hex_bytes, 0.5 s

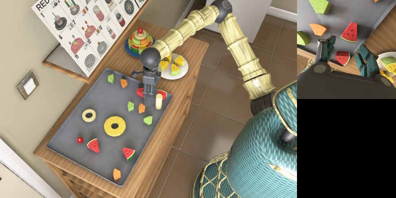R 19 1109 780, 1 100 1, 21 -1 98, 68. Camera 2036, 1 84 54, 100 -1 0

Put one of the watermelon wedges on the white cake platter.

7F67FF9138008008006A7
